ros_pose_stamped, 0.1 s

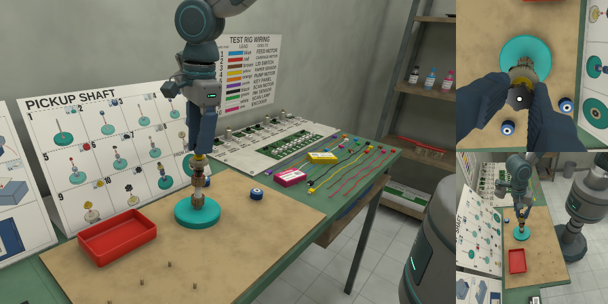R 632 127 984, 1 0 -100, 86 -52 1, 24. Base. Camera 283 630 1248, 43 -80 -41, -87 -50 6
pose: {position: {x: 0.6324, y: 0.1269, z: 0.9837}, orientation: {x: 0.871, y: 0.491, z: 0.006, w: 0.002}}
gripper: {position: 0.0239}
base: {forward: 0.0000, left: 0.0000, turn_left: 0.000}

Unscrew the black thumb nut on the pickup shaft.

pose: {position: {x: 0.6330, y: 0.1296, z: 0.9834}, orientation: {x: 0.815, y: 0.579, z: 0.001, w: 0.002}}
gripper: {position: 0.0180}
base: {forward: 0.0001, left: 0.0001, turn_left: 0.000}
